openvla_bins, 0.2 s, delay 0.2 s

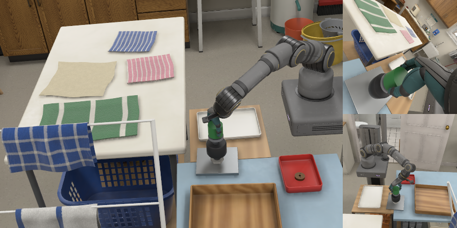R 151 51 1703, 9 80 59, -28 -54 79, 46, tips 12 9 105, 18 67 106, 3 67 106. Base. Camera 1221, -10 -80 -59

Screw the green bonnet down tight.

128 128 128 128 128 128 158 128 126 127 128 129 128 128 130 127 128 128 128
